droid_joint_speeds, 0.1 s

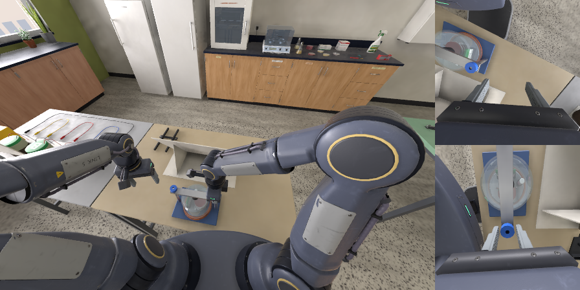R joints -43 31 3 118 -21 48 158, 294 14 162, 0 0 -100, 99 -11 0, 38. L joints 46 0 38 122 157 -58 -166, 325 296 211, 0 0 -100, -17 99 0, 80. Torso joints 591. Base. Head 1 48. Camera 51 2 743, 67 1 -74, 2 -100 0

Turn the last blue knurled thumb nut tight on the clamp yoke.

[0.09, -0.01, 0.15, 0.02, -0.08, 0.03, -0.49, 0.66, 0.00, 0.00, 0.00, 0.00, 0.00, 0.00, 0.00, 0.27, 0.000, 0.000, 0.000, 0.00, 0.00, 0.00]
